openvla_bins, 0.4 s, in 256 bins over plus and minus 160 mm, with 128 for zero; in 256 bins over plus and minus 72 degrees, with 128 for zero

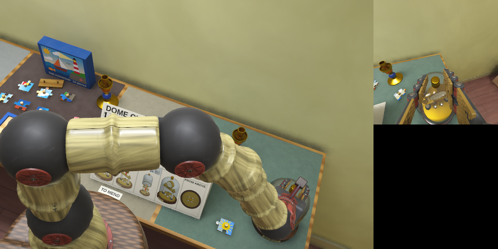R 325 191 1154, 42 -14 90, 81 51 -30, 38. Base. Camera 1245, 9 -61 -79

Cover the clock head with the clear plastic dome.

123 122 106 128 128 128 74 128 128 128
